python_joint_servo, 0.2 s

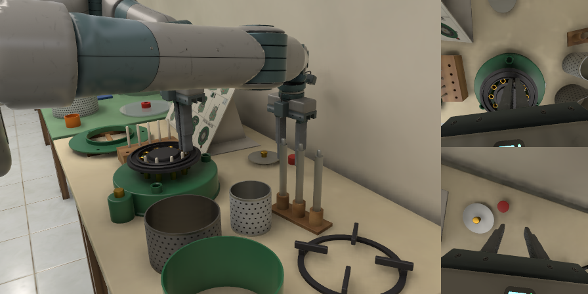R joints 83 3 -96 42 -91 80 -140, 776 -43 846, 0 0 -100, 0 -100 0, 54. L joints 94 25 -102 113 89 -79 87, 525 66 916, 0 0 -100, 0 -100 0, 7. Torso joints 709. Base. Camera 58 -743 1274, 54 76 -37, 81 -59 -5
right.servo_j([1.441, 0.052, -1.674, 0.735, -1.580, 1.403, -2.450])
right.gripper.move(0.054)
left.servo_j([1.637, 0.440, -1.788, 1.965, 1.552, -1.374, 1.522])
left.gripper.move(0.007)
torso.move(0.709)
base.move(0.000, 0.000, 0.000)

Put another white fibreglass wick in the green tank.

right.servo_j([1.441, 0.051, -1.674, 0.734, -1.580, 1.403, -2.450])
left.servo_j([1.636, 0.441, -1.788, 1.964, 1.551, -1.373, 1.521])
left.gripper.move(0.019)
